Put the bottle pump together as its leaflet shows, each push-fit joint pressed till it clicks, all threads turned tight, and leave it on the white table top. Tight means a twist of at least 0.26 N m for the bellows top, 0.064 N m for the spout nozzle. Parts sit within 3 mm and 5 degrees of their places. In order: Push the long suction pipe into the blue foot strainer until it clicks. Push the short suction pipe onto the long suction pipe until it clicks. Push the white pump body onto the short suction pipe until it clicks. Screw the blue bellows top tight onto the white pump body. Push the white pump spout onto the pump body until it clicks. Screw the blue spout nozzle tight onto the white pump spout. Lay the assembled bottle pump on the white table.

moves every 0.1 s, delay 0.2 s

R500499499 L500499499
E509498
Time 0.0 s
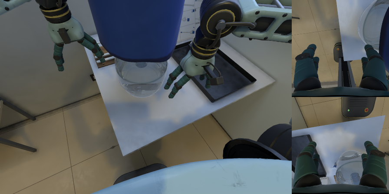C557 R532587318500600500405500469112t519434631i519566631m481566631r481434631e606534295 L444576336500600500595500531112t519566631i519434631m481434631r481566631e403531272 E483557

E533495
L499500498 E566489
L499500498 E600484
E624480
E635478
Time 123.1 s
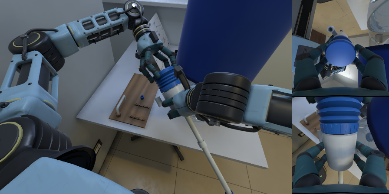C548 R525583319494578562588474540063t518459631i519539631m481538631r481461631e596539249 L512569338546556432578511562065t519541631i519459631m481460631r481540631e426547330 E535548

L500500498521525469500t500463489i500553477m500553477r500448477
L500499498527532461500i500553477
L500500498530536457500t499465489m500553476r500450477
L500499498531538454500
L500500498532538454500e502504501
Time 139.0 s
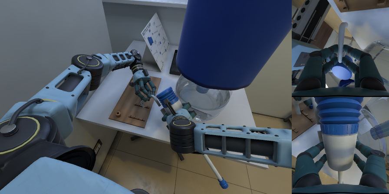C548 R531615329517564575582448525063t518459631i519539631m481538631r481460631e586551258 L501616353536541416571546553004t518511629i519490630m481489631r481510630e450566334 E535548

L504503493
L504503493
L505504492
L505504492
L505504492
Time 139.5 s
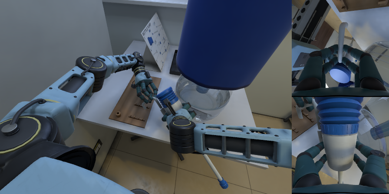C548 R531615329517564575582448525063t518459631i519539631m481538631r481460631e586551258 L503618352535540415572546552004t518511629i519490630m481489631r481510630e453568333 E535548

hold
hold
hold
hold
hold
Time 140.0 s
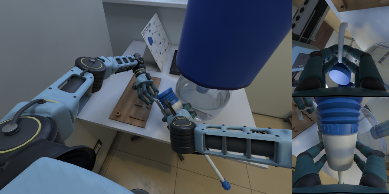C548 R532616329518564575581448526063t518459631i519539631m481538631r481461631e586551258 L504619350535540416572546552004t518511629i519490630m481489631r481509630e452568333 E535548

L500498498
L498496500
L497495502
L497495504
L497497504
hold
L499499500
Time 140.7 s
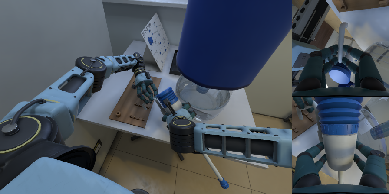C548 R531615329518564575581448525063t518459631i519539631m481538631r481460631e586551258 L503619351535540416572546552004t518511629i519490630m481489631r481510630e453568333 E535548

hold
Lm500544462
hold
hold
hold
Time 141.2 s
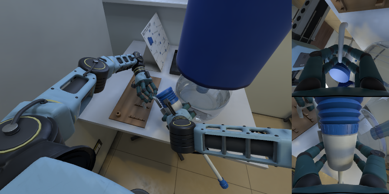C548 R531615329517564575582448525063t518459631i519539631m481538631r481460631e586551258 L503618353535540416572546552004t518511629i519490630m481489631r481510630e454568333 E535548

hold
L500498497
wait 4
L500499497
L500500496
L501501495
L502502494t501474485
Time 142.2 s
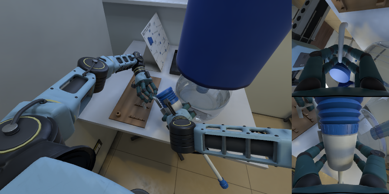C548 R531615329517564575582448525063t518459631i519539631m481538631r481460631e586551258 L503618352535540415572546552004t518511629i519490630m481489631r481510630e454568333 E535548

L503503494
L504503493
L504503493
L504503493
L503502494
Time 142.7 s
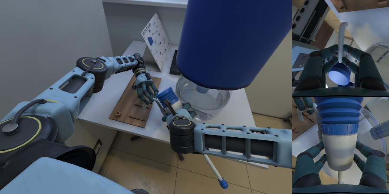C548 R531615329517564575582448525063t518459631i519539631m481538631r481460631e586551258 L504620351535540415572546552004t519511629i519490630m481489630r481510630e453568333 E535548

hold
hold
hold
L503502495
L505504492
L507506490
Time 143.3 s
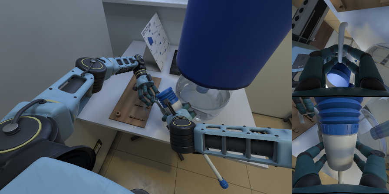C548 R531615329517564575582448525063t518459631i519539631m481538631r481460631e586551258 L505621350535540416572546552004t519511629i519490630m481489630r481510630e452568333 E535548

L507506489
L507506489
L507505489
L506504491
Rt501536490i500448478m500448478r500552478
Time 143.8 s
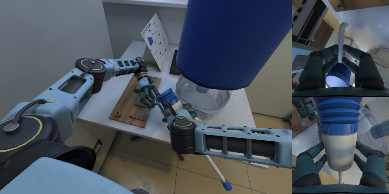C548 R532616328518564574581447526063t518459631i519539631m481538631r481461631e586551258 L507623347536540416571546552004t519511629i519490630m481489630r481509630e452569333 E535548

Lt499472482m500543464
hold
hold
L505501493
L506502492
hold
